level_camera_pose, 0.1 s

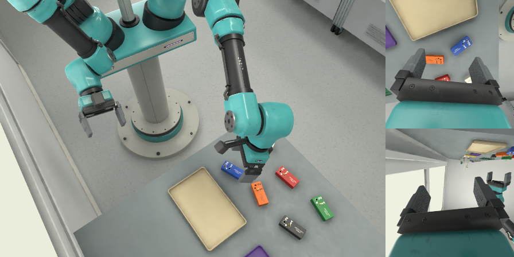R -298 770 470, 41 35 -84, 81 28 51, 94. L 102 791 352, -28 95 -14, -11 12 99, 94. Camera 921, -4 86 51, 100 5 0
R426693368541535416581528551094 L526698338472595486489512599094

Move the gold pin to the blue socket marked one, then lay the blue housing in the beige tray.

L526701338474596492508510599094
